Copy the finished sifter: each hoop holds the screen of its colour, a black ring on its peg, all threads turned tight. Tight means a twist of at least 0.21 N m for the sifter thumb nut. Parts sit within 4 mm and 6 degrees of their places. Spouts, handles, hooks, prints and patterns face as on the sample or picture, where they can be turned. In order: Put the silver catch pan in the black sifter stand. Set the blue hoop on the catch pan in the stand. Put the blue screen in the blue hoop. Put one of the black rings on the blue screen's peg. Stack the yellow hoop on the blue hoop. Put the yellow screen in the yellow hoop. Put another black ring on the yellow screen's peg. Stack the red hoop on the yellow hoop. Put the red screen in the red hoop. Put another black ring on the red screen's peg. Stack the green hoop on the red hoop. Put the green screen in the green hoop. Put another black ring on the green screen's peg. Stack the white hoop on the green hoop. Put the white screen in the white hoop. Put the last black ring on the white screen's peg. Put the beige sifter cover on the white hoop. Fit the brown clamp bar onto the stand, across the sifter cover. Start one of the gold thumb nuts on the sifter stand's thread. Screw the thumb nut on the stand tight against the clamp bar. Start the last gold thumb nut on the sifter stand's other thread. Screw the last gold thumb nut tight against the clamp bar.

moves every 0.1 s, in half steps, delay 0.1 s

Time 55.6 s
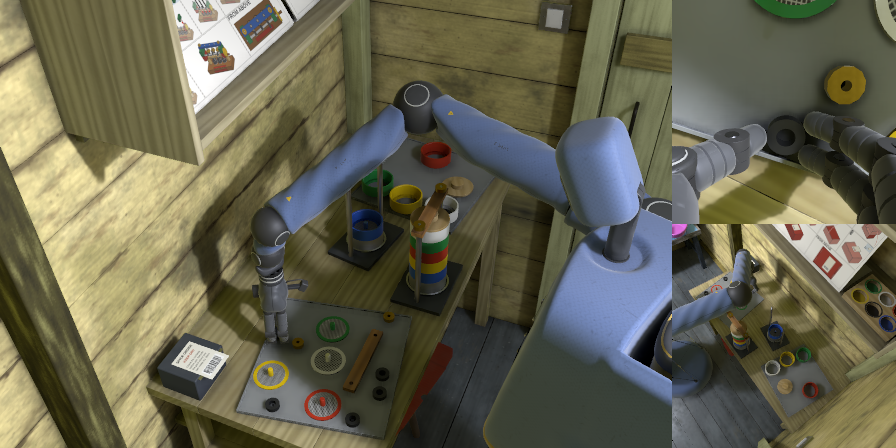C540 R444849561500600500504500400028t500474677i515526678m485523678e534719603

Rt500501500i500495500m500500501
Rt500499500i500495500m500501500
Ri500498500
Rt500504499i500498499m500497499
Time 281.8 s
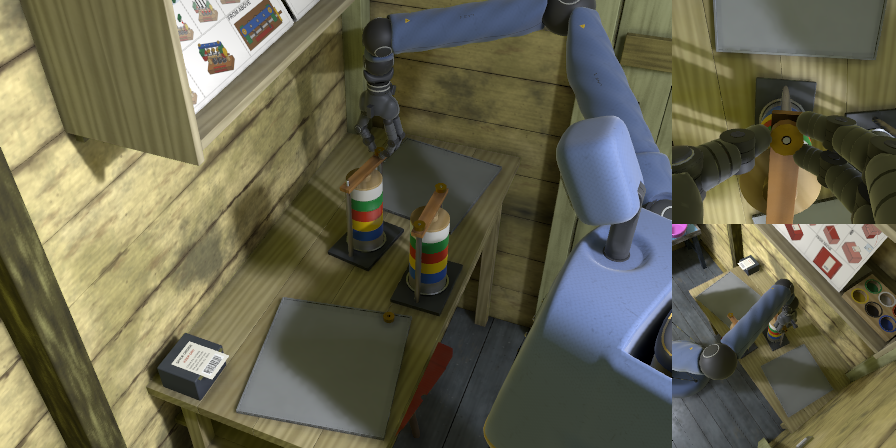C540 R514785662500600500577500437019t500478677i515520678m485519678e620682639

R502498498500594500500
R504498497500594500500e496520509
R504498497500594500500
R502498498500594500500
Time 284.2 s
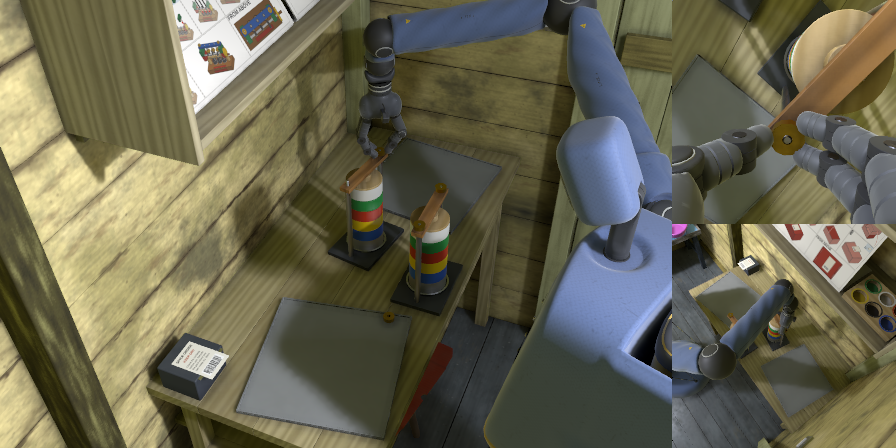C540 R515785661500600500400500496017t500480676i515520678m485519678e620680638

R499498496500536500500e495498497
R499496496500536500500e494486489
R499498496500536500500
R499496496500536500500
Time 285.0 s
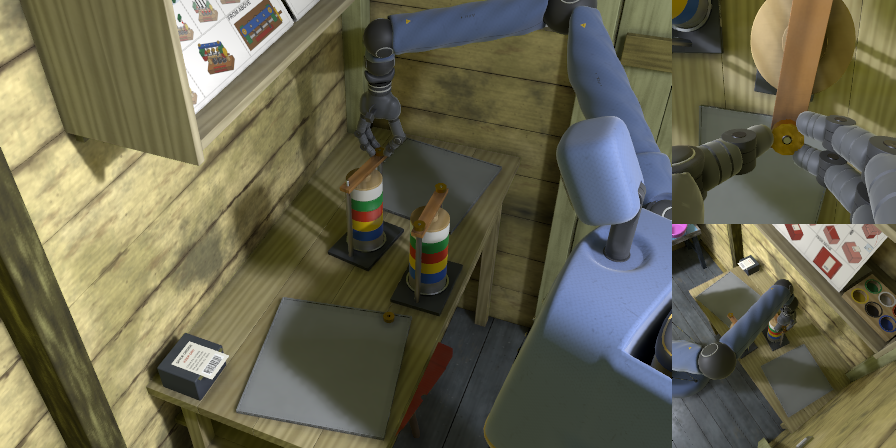C540 R515785661500600500413500550017t500479676i515519678m485518678e620680638

R500496498500536500500e496498499
R500498498500536500500e492484489
R499496496500534500500
R500496498500536500500
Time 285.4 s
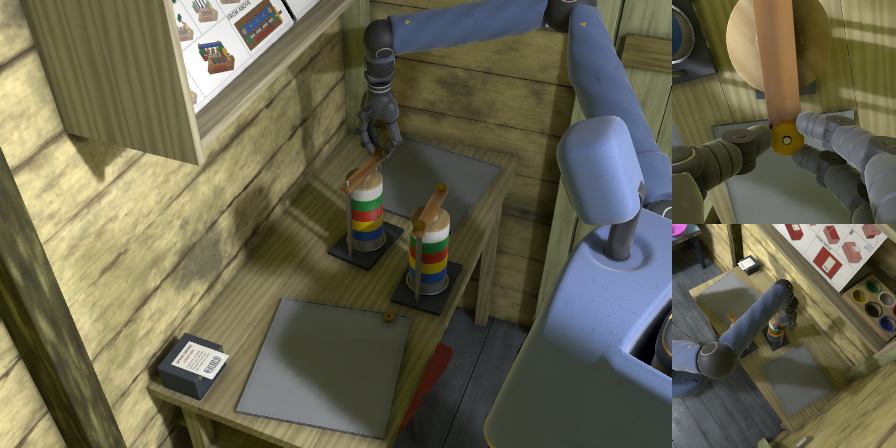C540 R515785661500600500430500572017t500479676i515519678m485518678e620679637

R500498498500536500500e495510505
R500496498500532500500
R500496498500520500500
hold
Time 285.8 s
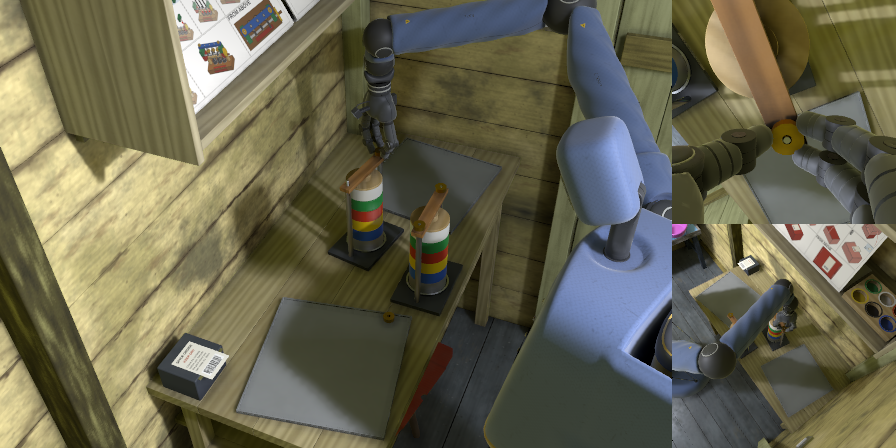C540 R514785661500600499450501587017t500479676i515519678m485518678e620680638

hold
Rt500515494i500490496m500490496
R502498498502498500500t500505498i500496499m500496499
Rt500499500i500501500m500501500
R502496498500498500500t500498500i500502500m500502500
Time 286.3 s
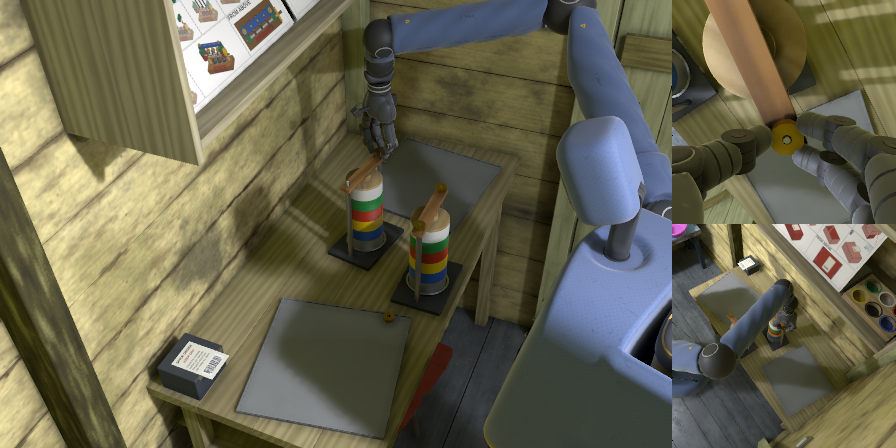C540 R514785661500600500452500587018t500479676i515520678m485519678e620680638

Rt500497500i500503500m500503500
Rt500496500i500504500m500504500
R499498496t500495500i500506500m500507500
hold
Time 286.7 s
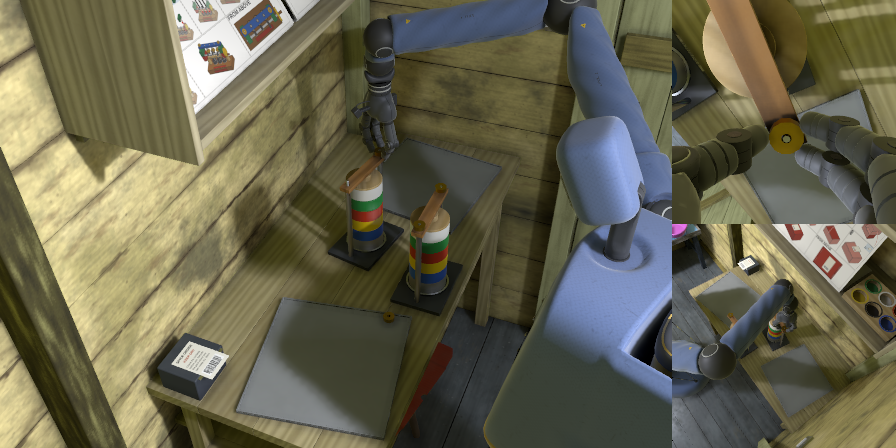C540 R515785661500600500451500587025t500475677i515523678m485522678e620680638

Rt500498500i500502500
hold
R501496496500490500500t500503499i500498499m500497499
R502494498500474500500t500506499i500496499m500494499
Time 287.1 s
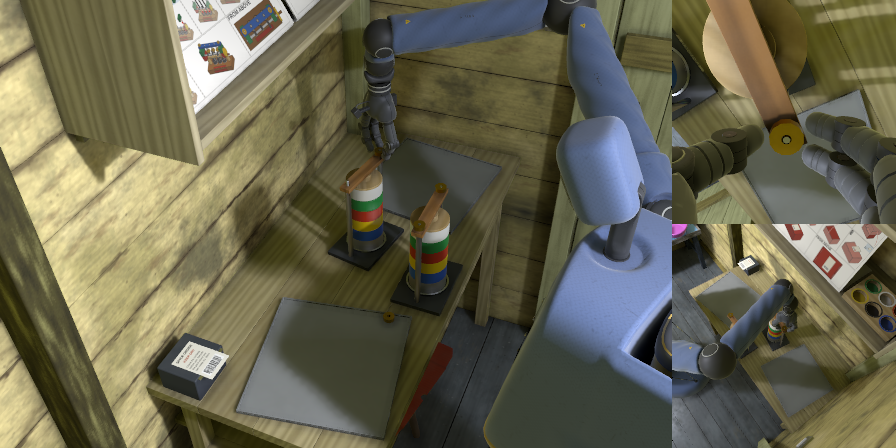C540 R514785661500600500451500587033t500472677i515527678m485527678e620680638

R500492498500452500500t500502500i500499500m500498500
R500492498500430500500t500499500m500501500e492484489
R502494498502420500500e493478485
R502494498502418500500
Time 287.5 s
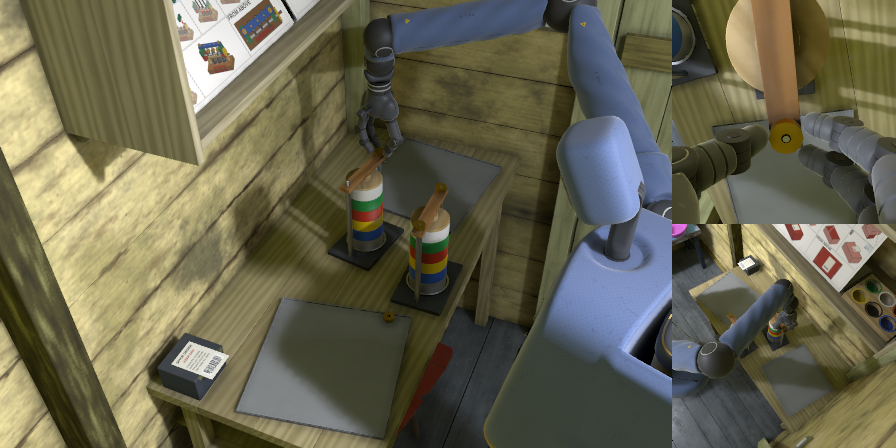C540 R515784661500600499424501564027t500475676i515525678m485524678e619678636

R502498498500418500500e490486490
R500500500500416500500
R500500498500426500500t500504500i500495500m500496500
R499498496500444500500
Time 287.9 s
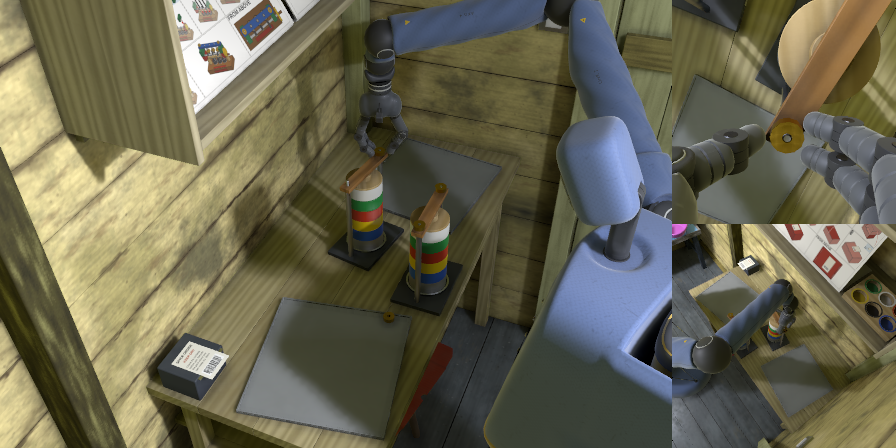C540 R515784661500600500400500506030t500473676i515525678m485526678e618673633

R502496498502464500500m500496500
Rt500504500i500495500m500496500
R499496496500498500500t500504500i500500501m500500501
Rt500501500i500500499
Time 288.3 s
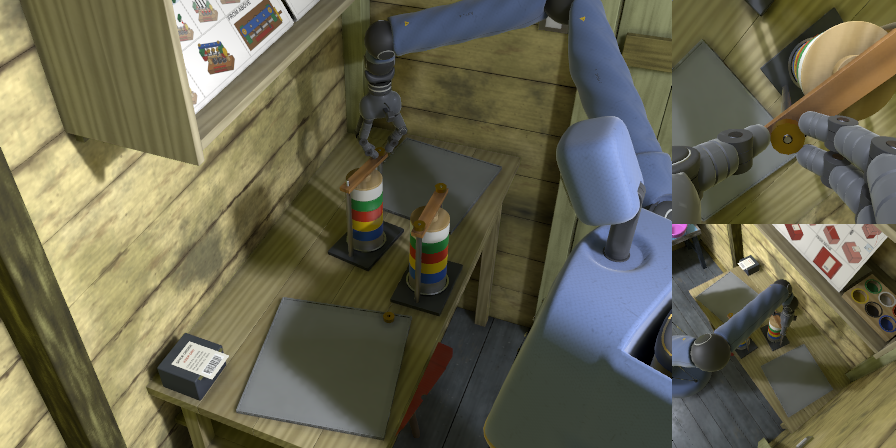C540 R515785661500600500403500476022t500477676i515521678m485522678e618671632

Rt500502499i500497499m500497499
Rt500509497i500491497m500491497
Rt500518493i500484495m500484494
R499496496500506500500t500525488i500480492m500480492
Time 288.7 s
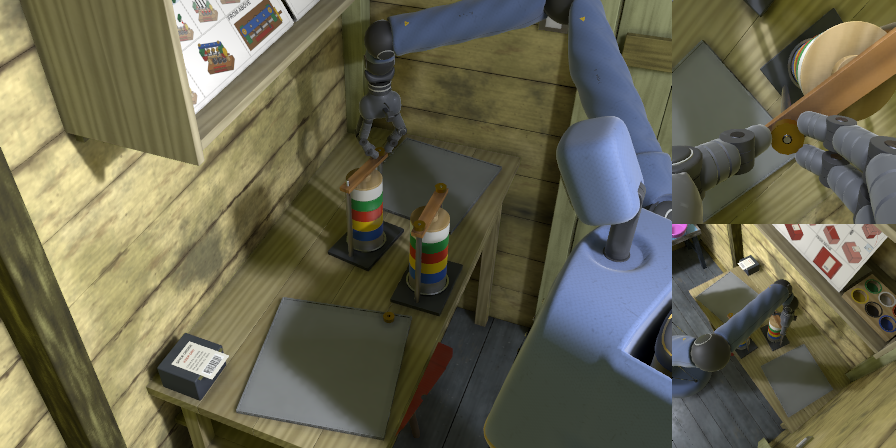C540 R515785661500600500403500477019t500479676i515520678m485521678e618672632

R500496498500514500500
R502496498500522500500t500525488i500480492m500480492
R499496496500530500500
R499496496500534500500t500522490i500482493m500482493
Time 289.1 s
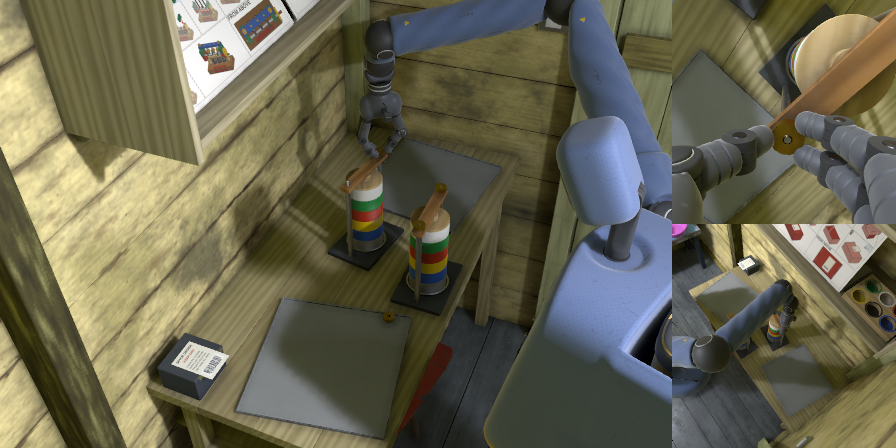C540 R515785661500600500401500489016t500480675i515518677m485519677e618673633

R499496496500536500500t500518493i500486495m500486495
R499496496500536500500t500521491i500484494m500484494
R499496496500536500500t500524490i500482493m500482493
R499496496502538502500t500519492i500486495m500486495
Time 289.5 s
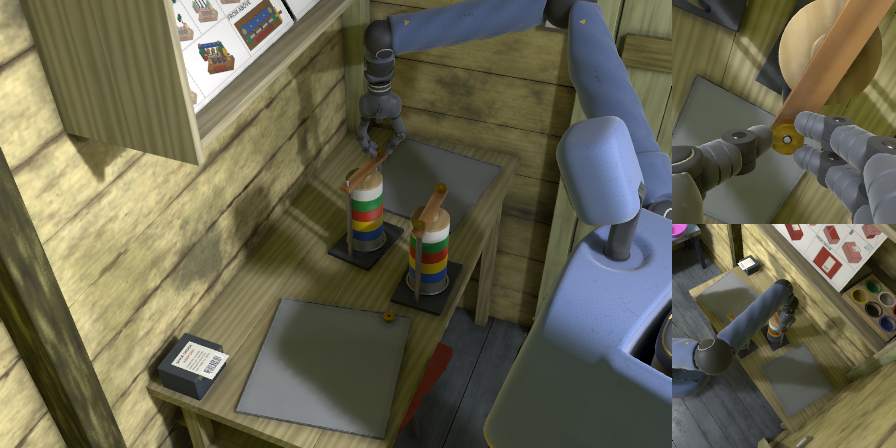C540 R515785661501600499401501516016t500480676i515518677m485519677e619675635

R499496496502538500500t500520491i500485494m500485494
R499496496500536500500t500523490i500483494m500484494e497510505
R499496496500536500500t500525488i500481492m500481492
R500496498500536500500
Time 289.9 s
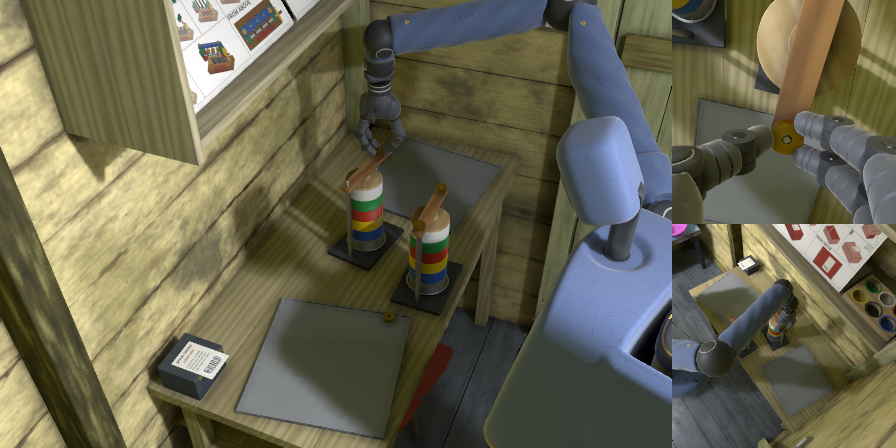C540 R515785661500600500410500543015t500480676i515518678m485518677e619677636

R500496498500536500500
R500496498500532502500
R500496498500522502500
R502496498500516500500
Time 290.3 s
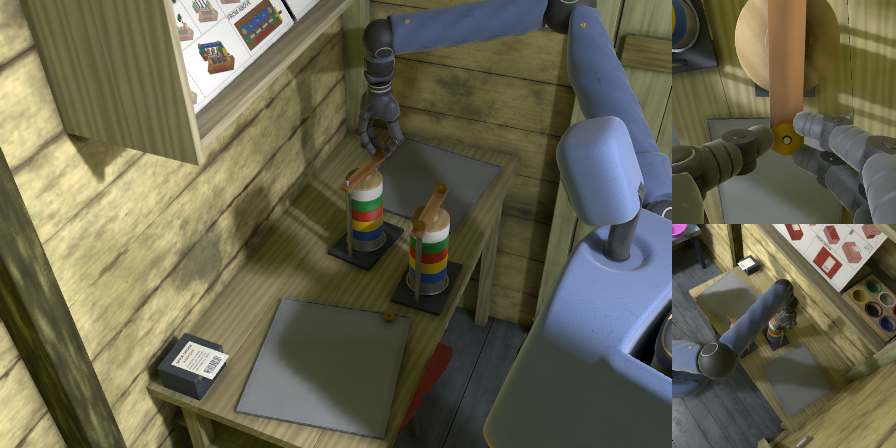C540 R515785661500600500423500563015t500480675i515517677m485518677e620680638

R500496498500514500500e494502501
R499496496500498500500
hold
hold
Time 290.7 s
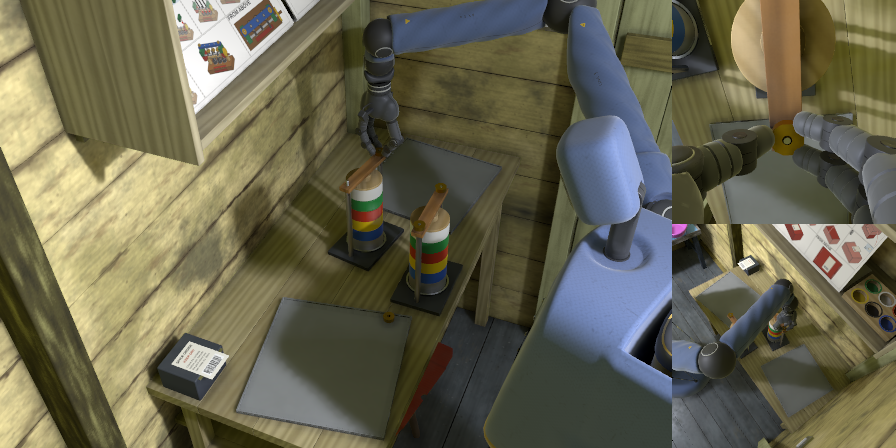C540 R515785661500600499424501566014t500481675i515517677m485518677e620680638

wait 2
Rt500518492i500486495m500486495
R502496498500498500500t500506498i500495499m500495499
Rt500499500i500501500m500501500
R500494498t500498500i500502500m500502500
R501482496t500497499i500503499m500503499
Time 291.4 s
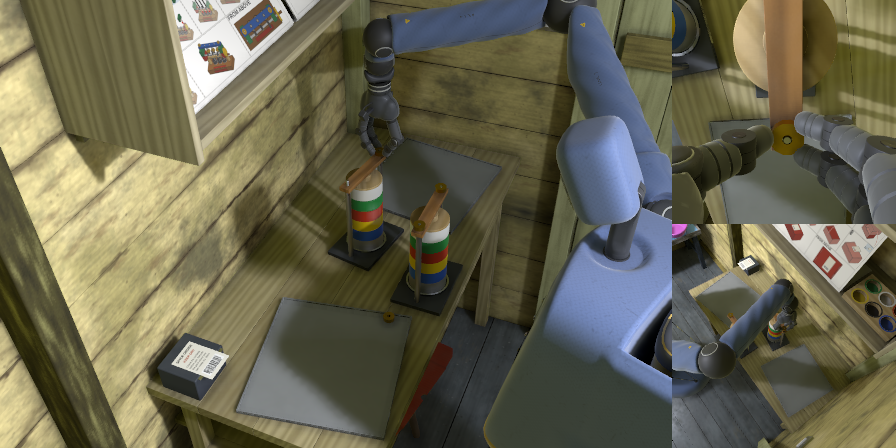C540 R515785661500600499424501564017t500479676i515518678m485520678e620679637

R500464492t500497500i500504500m500504500
R501444475502496500500t500496501i500506500m500505500e499460476
R500436451502490500500t500496501e501444465
R498446421500482500500i500504500e507456472
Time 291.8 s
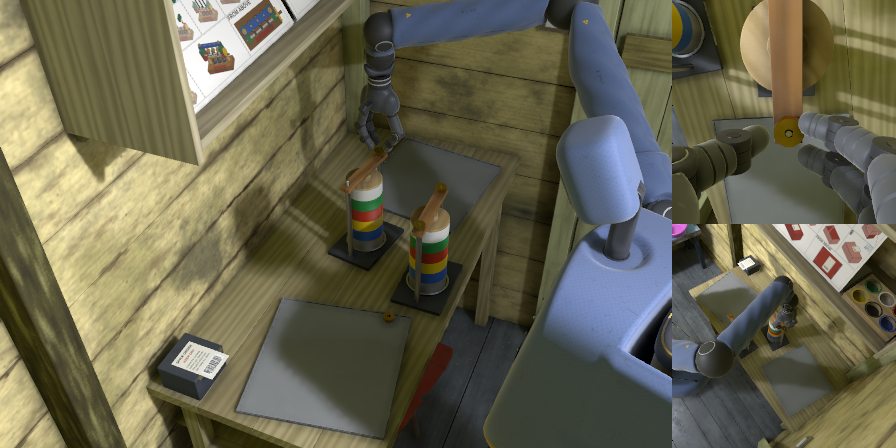C540 R515778659500600499423501564025t500476676i515522678m485524678e620675635

R500466402500476500500e509474484
R501484396500472500500t500499500e508484490
R500494392498470500500e502488491
R502498387498468500500e498490490
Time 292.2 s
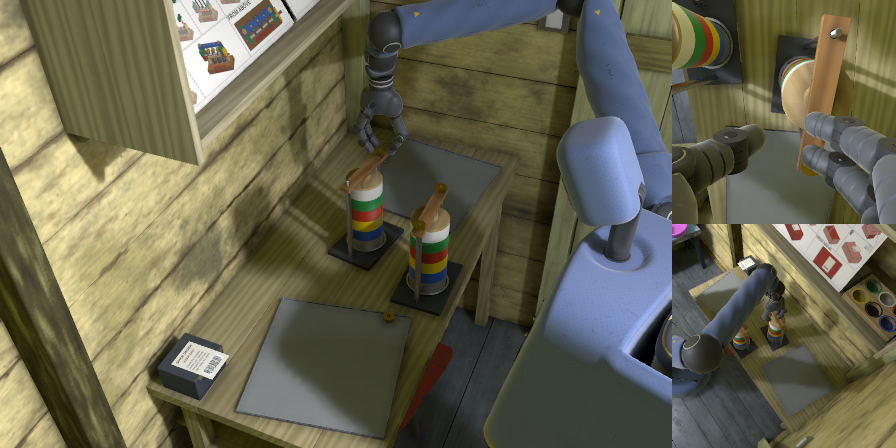C540 R515770639500600501413499550031t500473676i515526678m485526678e623666629

R500496388500468500500e494488491
R500496390500468500500e490488490
R500498388498468498500e485490489
R502498387498468498500e483492489
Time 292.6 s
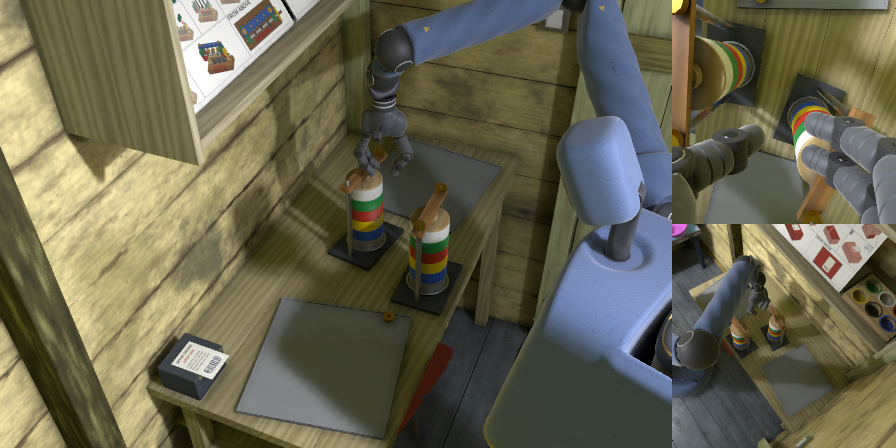C540 R515770616500600502404499527031t500473676i515526678m485526678e622662626

R500498390498468500500e481490488
R500500388498468500500e477488488
R500504388498470500500e471492488
R501520394498474500500e465500491
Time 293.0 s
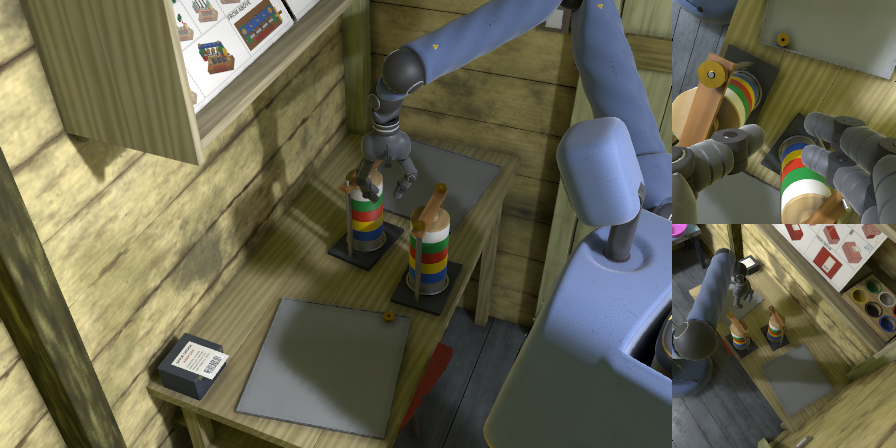C540 R515770591500600501400500503031t500473676i515526678m485526678e617658622

R500540402498476500500e455524507
R500564429496484501500
R499588457496492499500
R500602478
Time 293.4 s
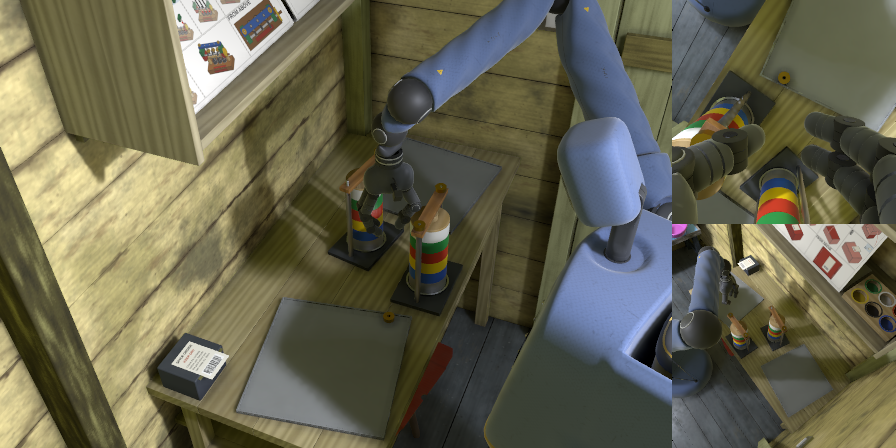C540 R515779572499600501401499486031t500473676i515526678m485526678e607661622

R500604492e459560527
R501604496e462560526
R501602496500500502500e460564526
R501604496e460568524
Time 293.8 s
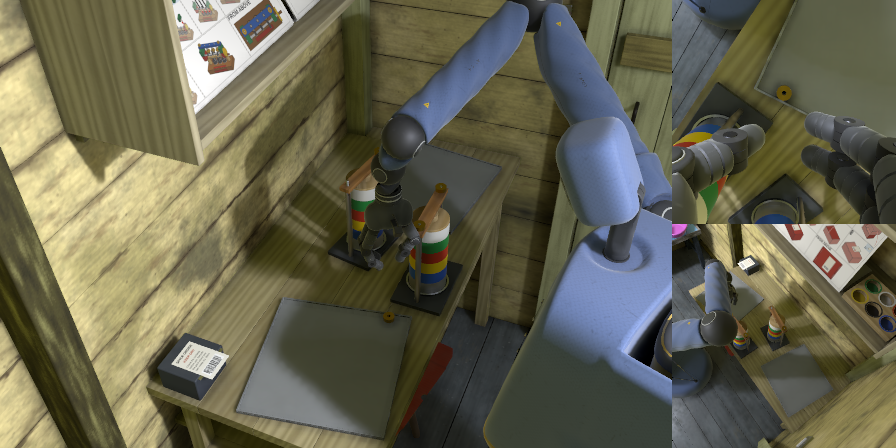C540 R515803569500600500401500484031t500473676i515526678m485526678e596674627

R501604496e462570522
R501600496e464570522
R500592498e467568519
R500576498e475558515
